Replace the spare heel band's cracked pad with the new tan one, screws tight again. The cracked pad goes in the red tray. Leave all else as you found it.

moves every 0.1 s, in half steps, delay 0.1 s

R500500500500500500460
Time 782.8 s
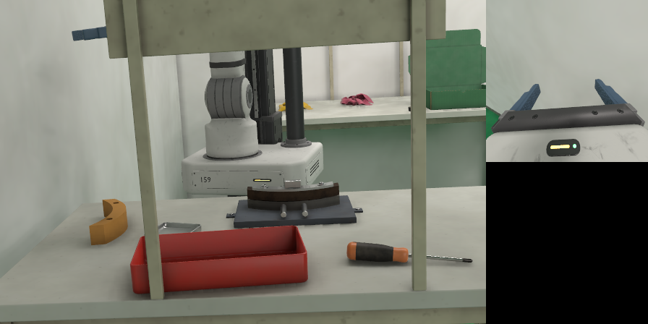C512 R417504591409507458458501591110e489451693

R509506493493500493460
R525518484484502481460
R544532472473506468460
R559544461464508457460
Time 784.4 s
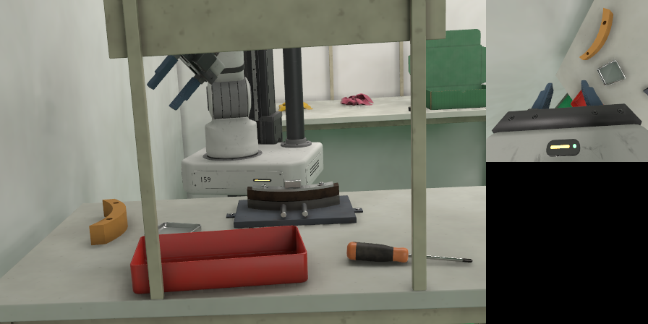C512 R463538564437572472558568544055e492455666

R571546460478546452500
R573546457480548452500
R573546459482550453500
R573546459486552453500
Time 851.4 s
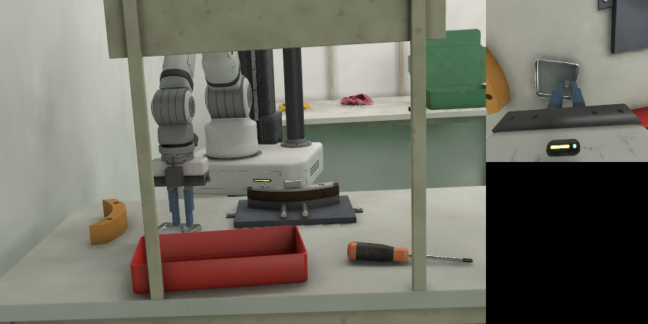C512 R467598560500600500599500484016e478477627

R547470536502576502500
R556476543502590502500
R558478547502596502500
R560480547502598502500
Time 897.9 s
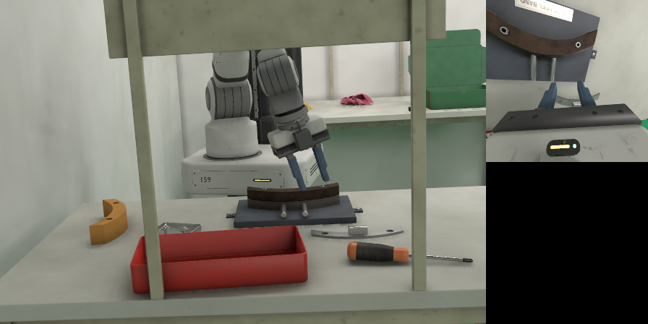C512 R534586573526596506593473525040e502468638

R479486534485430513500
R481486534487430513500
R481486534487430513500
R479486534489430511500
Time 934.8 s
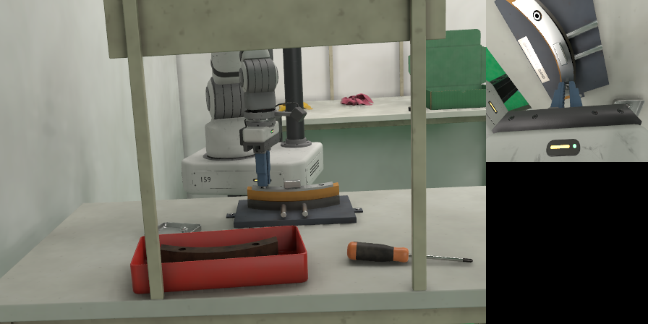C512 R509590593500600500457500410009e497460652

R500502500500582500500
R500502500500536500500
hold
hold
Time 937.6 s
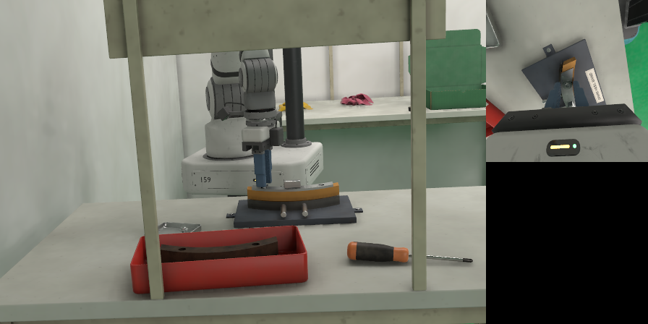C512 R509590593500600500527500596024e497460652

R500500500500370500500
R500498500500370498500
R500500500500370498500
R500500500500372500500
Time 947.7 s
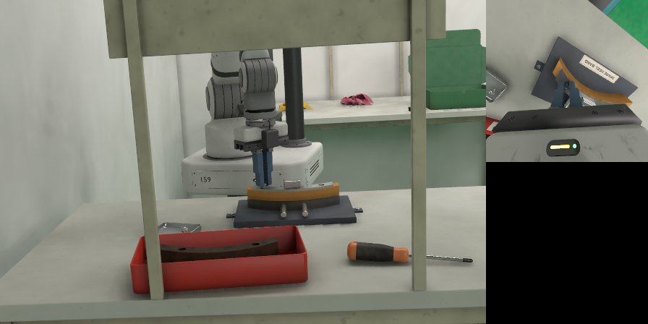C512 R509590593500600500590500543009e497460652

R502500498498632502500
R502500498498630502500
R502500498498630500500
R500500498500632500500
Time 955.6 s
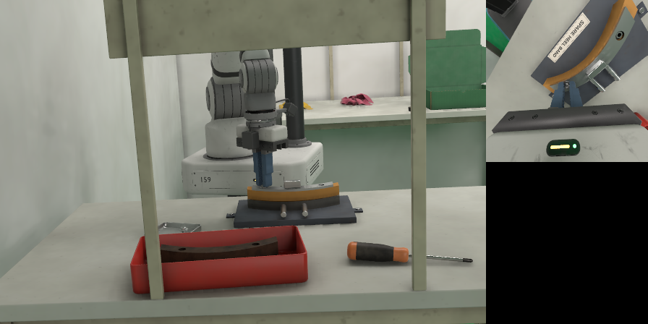C512 R509590593500600500562500422009e497460652

R500500498498630500500
R500500498498630500500
R500500498500630502500
R500500498500630502500
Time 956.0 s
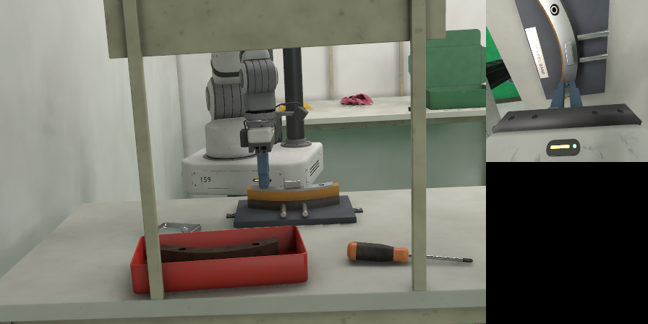C512 R509590593500600500478500403009e497460652

R500500500498622502500
R500500500498580500500
R500500500498534500500
R500500500500506500500
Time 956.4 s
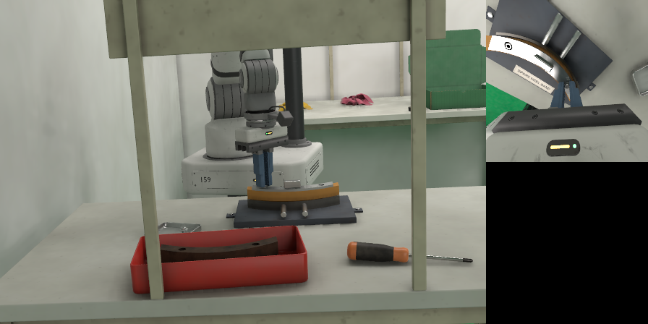C512 R509590593500600500421500439009e497460652

hold
hold
R500500500500500500515
hold
hold
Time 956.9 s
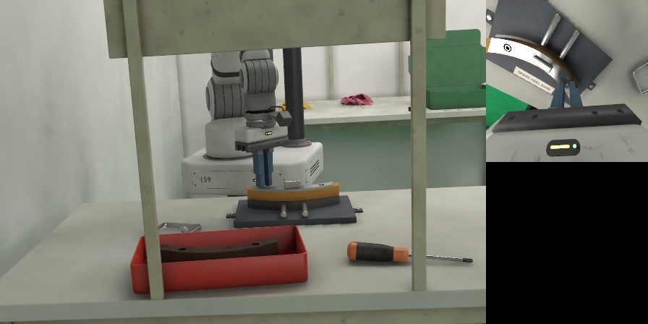C512 R509590593500600500420500440009e497460652

hold
hold
hold
R500500500500472500500
R500500500500426500500
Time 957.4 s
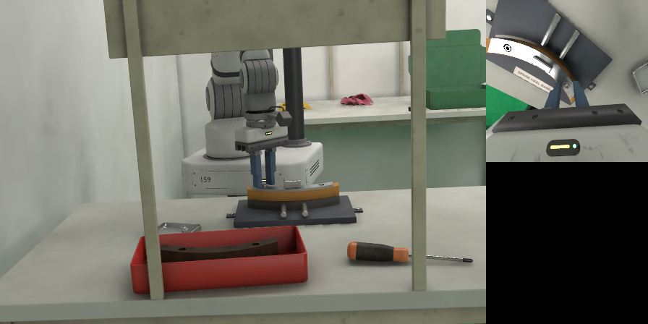C512 R509590593500600500420500440024e497460652

R500500500500388500500
R500500500500374498500
R500498500502370498500
R500498500502370500500
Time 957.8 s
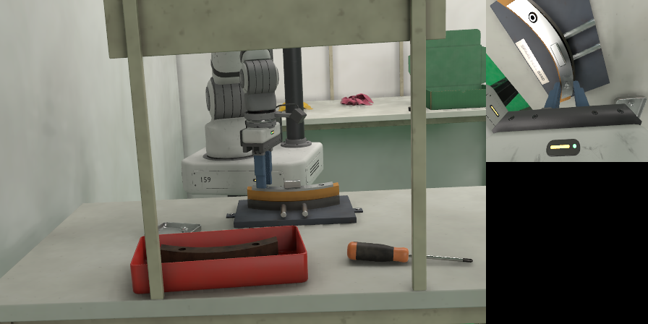C512 R509590593500600500473500404024e497460652

R500500500500370500500
R500500502500370498500
R500500500500370498500
R500500500500370500500
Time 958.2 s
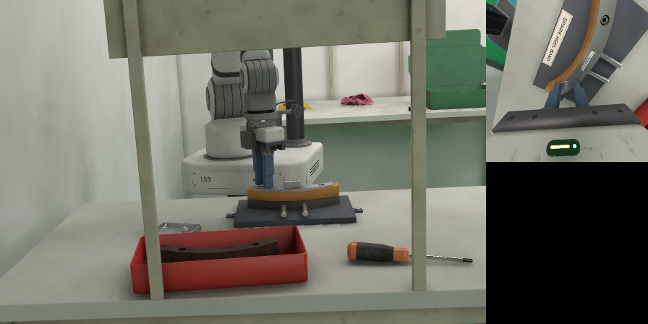C512 R509590593500600500559500419024e497460652

R500500500500372500500
R500500502502372500500
R500498500502370500500
R500500500500370498500
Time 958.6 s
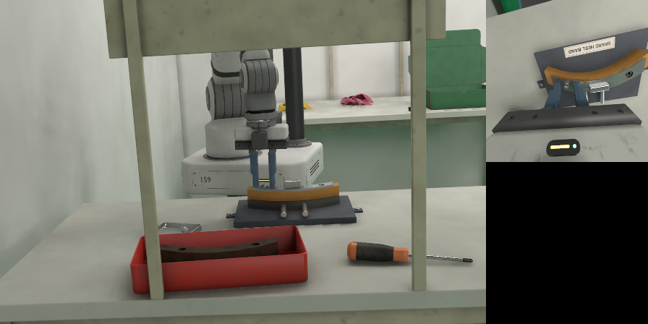C512 R509590593500600500600500495024e497460652

R500500500500370498500
R498500500500370500500
R500500500500370500500
R500500500500372500500
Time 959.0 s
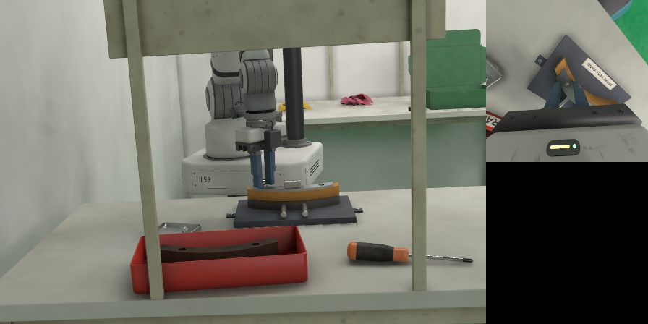C512 R509590593500600500566500575024e497460652

R500500500500372498500
R500498500500370500500
R500500500500370500500
R500500500500370500500
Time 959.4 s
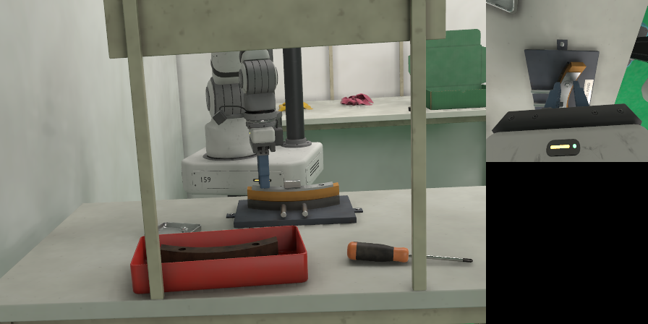C512 R509590593500600500483500599024e497460652

R500500500502398500500
R500498500502444500500
hold
hold
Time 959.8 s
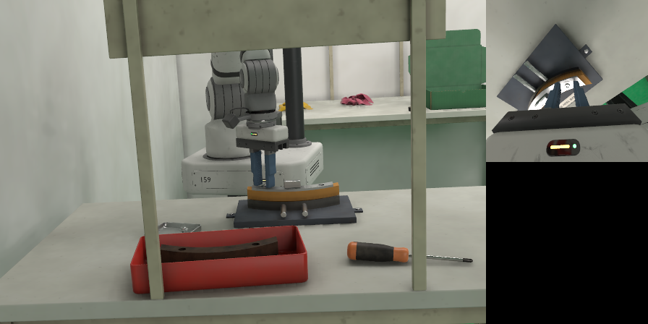C512 R509590593500600500424499565024e497460652

hold
R500500500500502500476
hold
hold
hold
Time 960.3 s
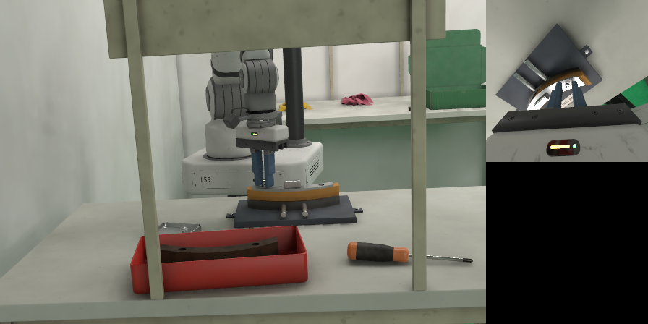C512 R509590593500600500424499565014e497460652

hold
hold
R502500500498526500500
R502500500498574500500
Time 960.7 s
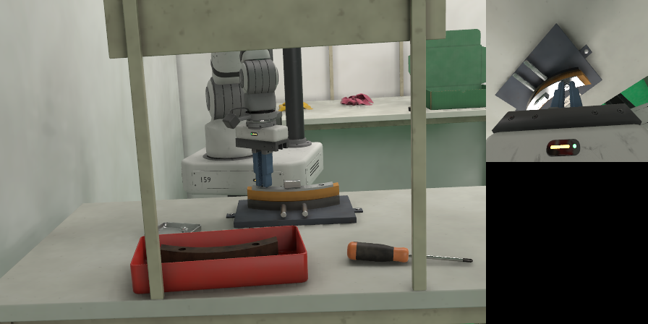C512 R509590593500600501424499565009e497460652

R502500500498612500500
R502500500500628500500
R502500498500630500500
R502500498500632500500
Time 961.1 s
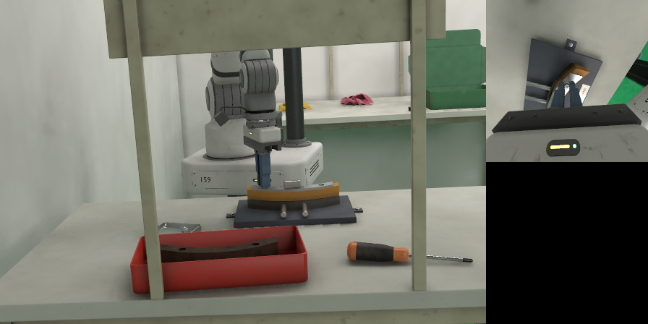C512 R509590593500600500478500598009e497460652

R502500498498632500500
R502500498498632502500
R502500498498630502500
R502500498500630500500
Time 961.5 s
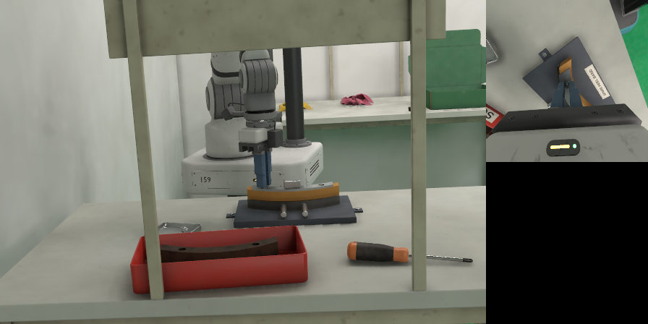C512 R509590593500600500563500578009e497460652

R502500498498630500500
R502500498498632500500
R502500498498632500500
R502500498500632500500
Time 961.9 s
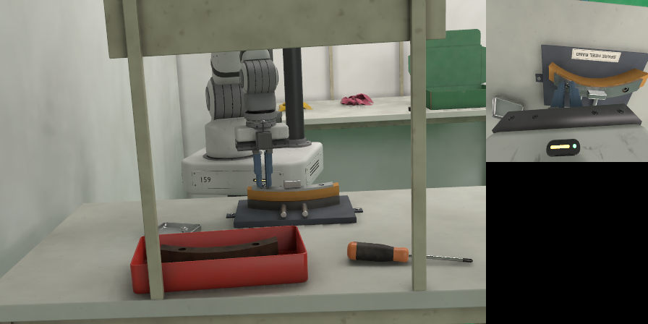C512 R509590593500600500600500500009e497460652

R502500498500630500500
R500500498498630502500
R500500498498630502500
R502500500498632500500
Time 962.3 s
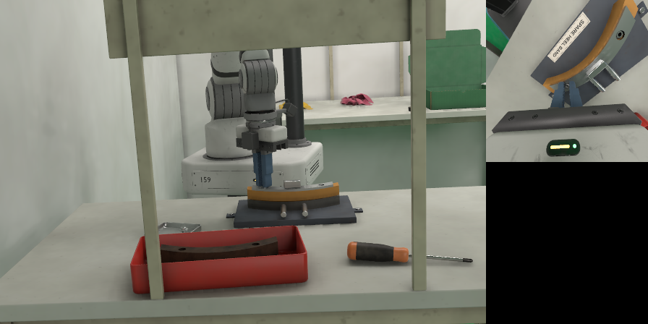C512 R509590593500600500563500422009e497460652

R502500500500632500500
R502500500500630500500
R500500498500630502500
R500500498498630502500
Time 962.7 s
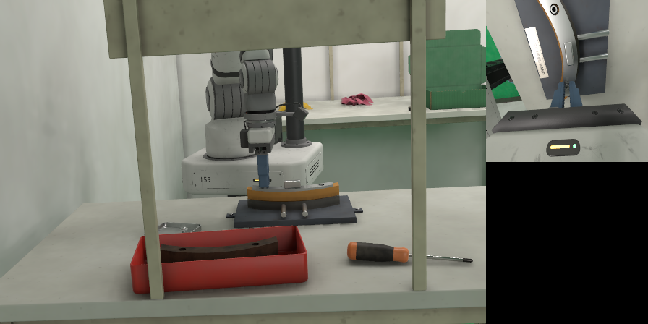C512 R509590593500600501478501403009e497460652

R500500500498604502500
R500500500498556500500
hold
hold
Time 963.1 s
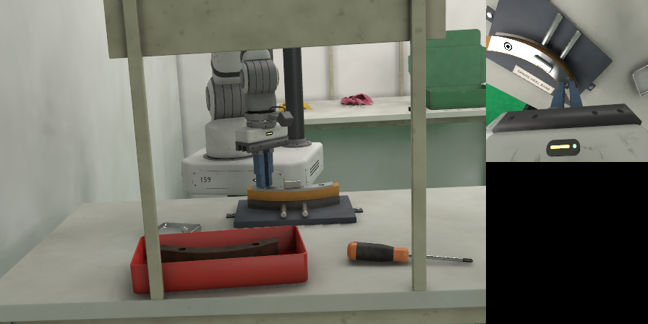C512 R509590593500600500421500439009e497460652

R500500500502500500517
hold
hold
hold
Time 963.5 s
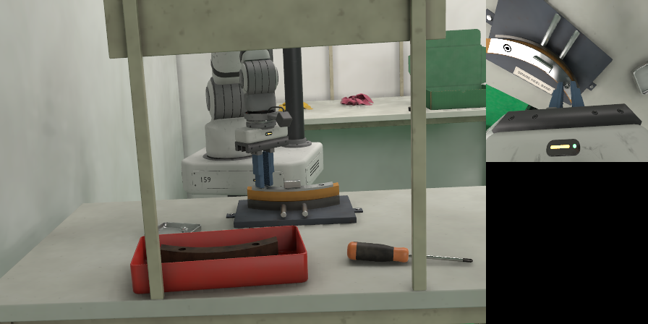C512 R509590593500600500420500440018e497460652

R498496500500498500500
R494478497500492500500
R487460491500480500500
R470470479500454500500
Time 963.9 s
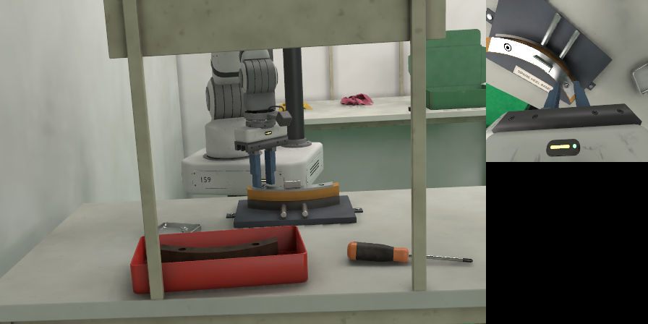C512 R509589592500600500422500438026e497460653

R455492464502430500500
R444510455504414498500
R442512455502410498500
R442512457500410498500
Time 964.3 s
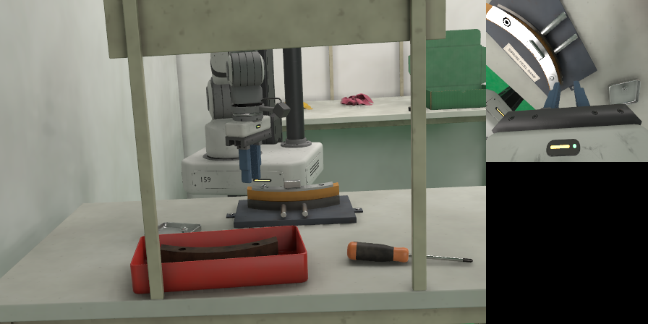C512 R501586586500600502454501411026e493461650

R442512457500410498500
R442512457500408498500
R442512457500408498500
R444512459500408498500
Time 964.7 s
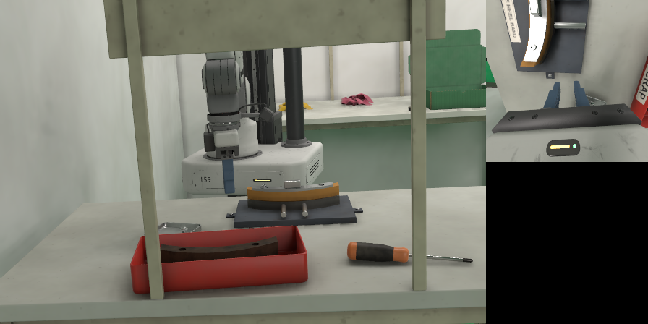C512 R489588577501600502515502401026e489465643

R444512457500410498500
R444510457498410498500
R444510459498410498500
R448510458498412500500
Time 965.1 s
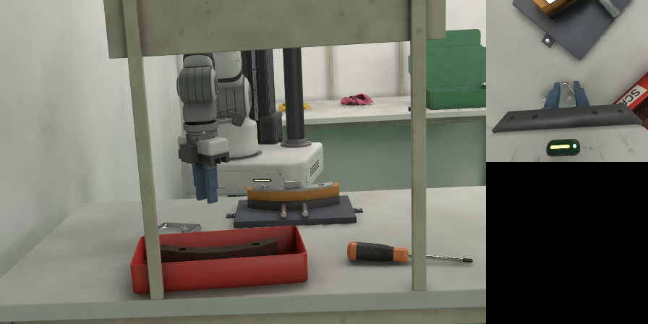C512 R478591568501600502570501429026e483469636

R452514462498418500500
R463520471498438500500
R476524484498462500500
R489518493498482500500
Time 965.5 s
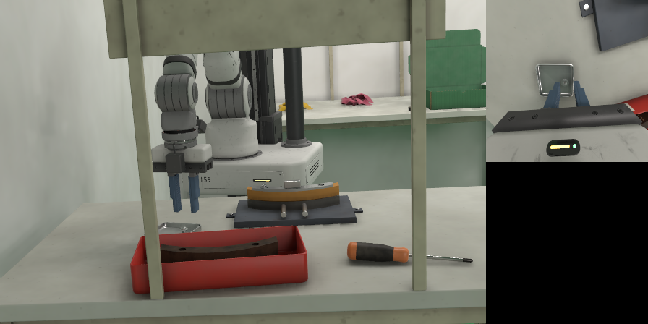C512 R468594561500600501597500476026e479474630

hold
hold
hold
hold
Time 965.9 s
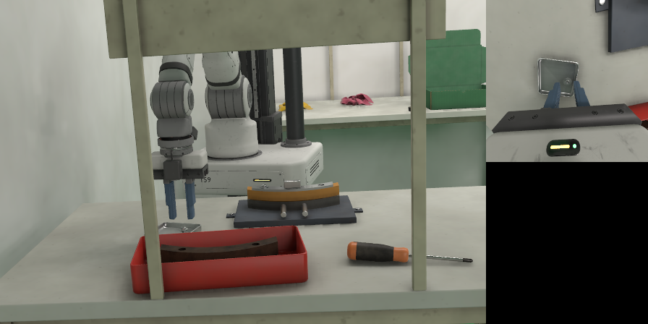C512 R467596560500600500599500484026e478475629

R500512500500500500497
R502522498
R502528498
R500522498
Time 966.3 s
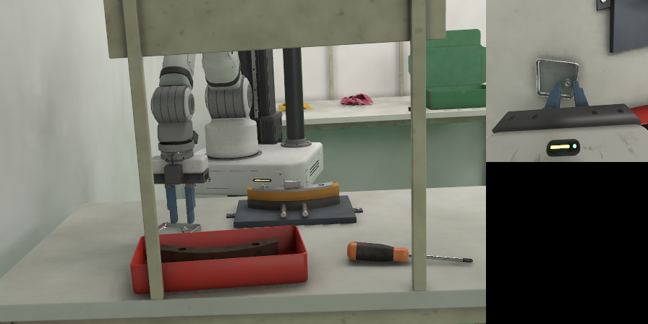C512 R467599560500600500599500484023e478476628

hold
R500504502
hold
hold
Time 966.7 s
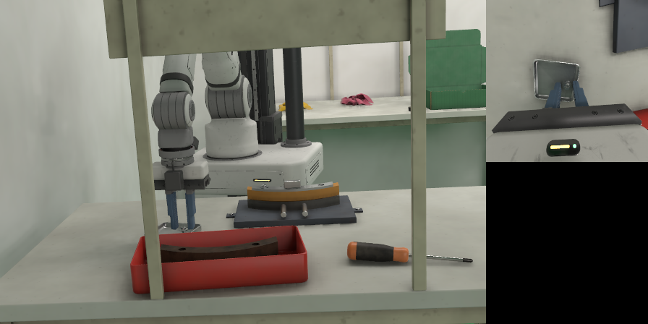C512 R467601560500600500599500484023e478478626

hold
R500500500500500500477
hold
hold
hold
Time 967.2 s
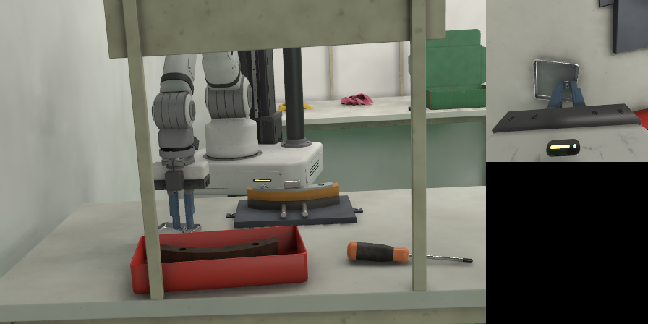C512 R467601560500600500599500484011e478478626

hold
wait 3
R500474500
R502446502500496500500
R510420505500486500500
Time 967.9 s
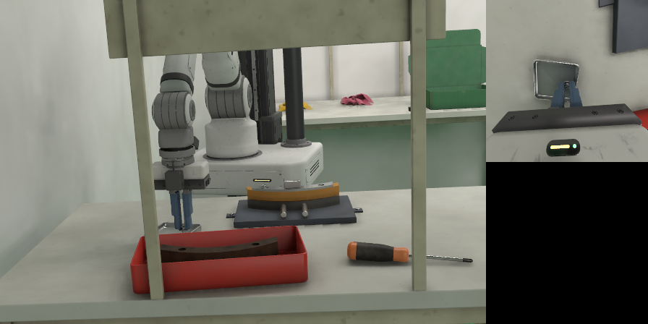C512 R467600560500600500599500484009e478477627

R523412510502470500500
R546418518502442500500
R567432528504418498500
R581458535504398498500
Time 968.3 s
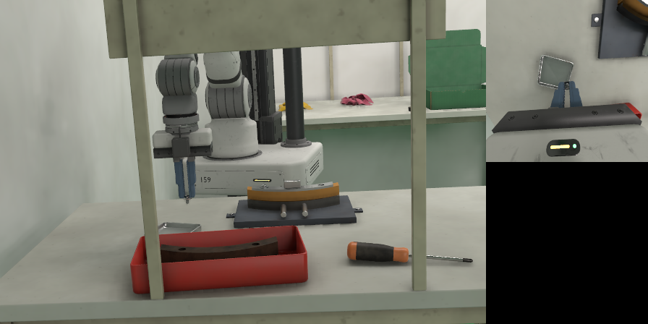C512 R472584561500600500600500505009e481470636

R588478536504388498500
R590492538502384496500
R590496538502384496500
R588500538502384496500
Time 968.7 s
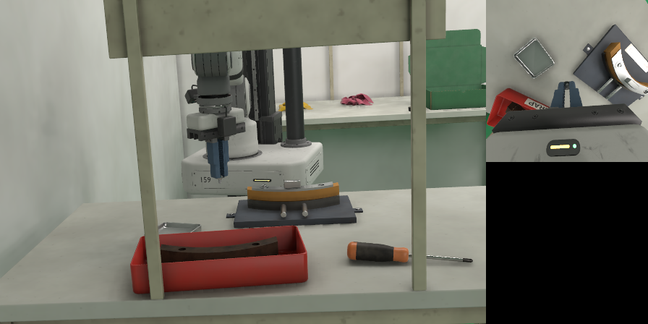C512 R489578569500600502570499571009e489464643

R588502536502384496500
R588500536502384496500
R588498536500384496500
R588498536500384496500
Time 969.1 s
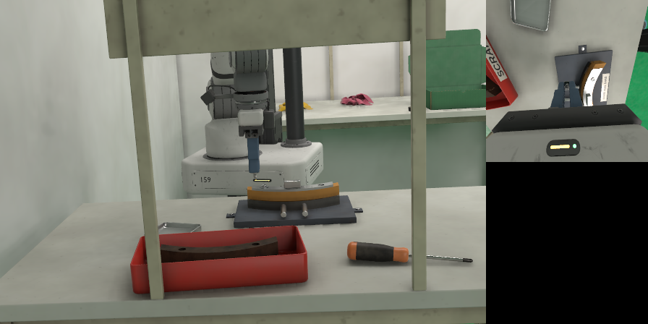C512 R506578577499600503497497600009e496462648

R585500535500386496500
R585500535500386496500
R585500535500386496500
R583502533500388496500
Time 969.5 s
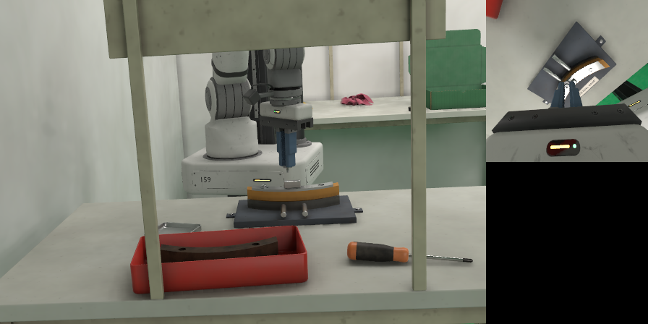C512 R524578584499600502426498567009e502461652

R575510531498398496500
R552524521498428498500
R527532512500462498500
R508524503500486498500
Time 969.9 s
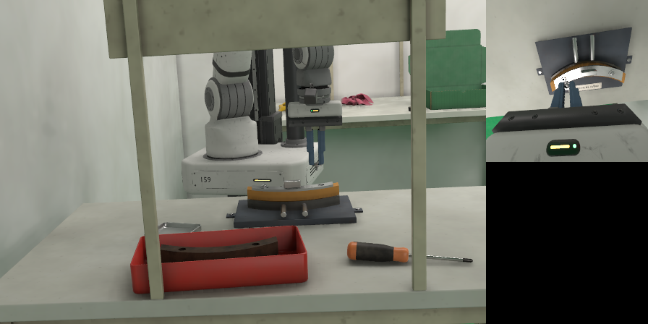C512 R539580591500600500400500506009e508461655

R502510500
R500500500500500500500
hold
hold
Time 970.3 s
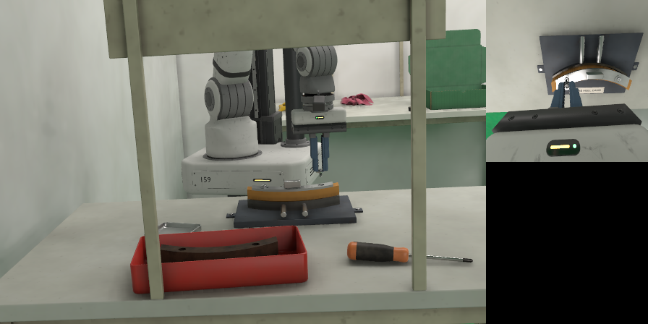C512 R540583591500600500400500499009e509462653

hold
hold
R500510502
R502522502
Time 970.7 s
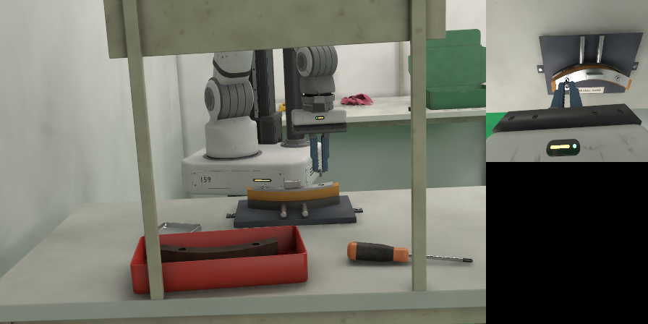C512 R540583591500600500400500499009e509462653

R502526502
R502522502
R500518502
R500514502
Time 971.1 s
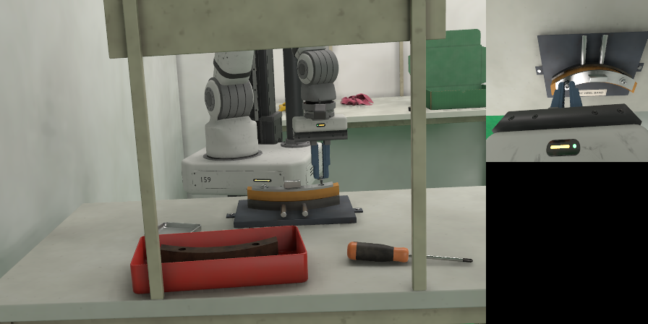C512 R540587591500600500400500499009e510463650

R500508500
hold
hold
R500502500500550500500
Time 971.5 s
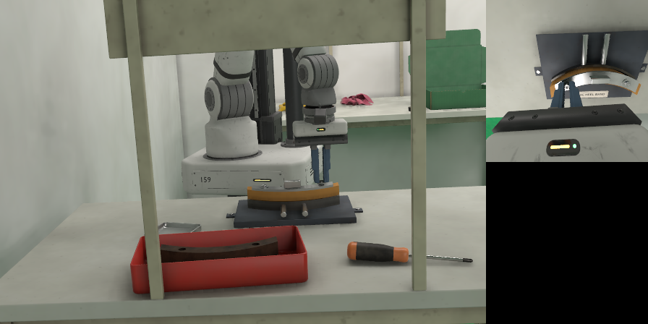C512 R540589591500600500400500499009e511464649

R500502500500600500500
R500502500498628500500
R500502500498630502500
R500502500500630502500
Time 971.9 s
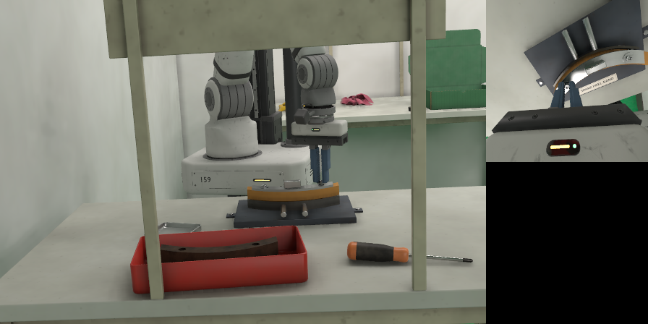C512 R540589591500600500414500551009e511464649

R500502500500630500500
R500502498500630500500
R502502498500630500500
R502502498500630502500
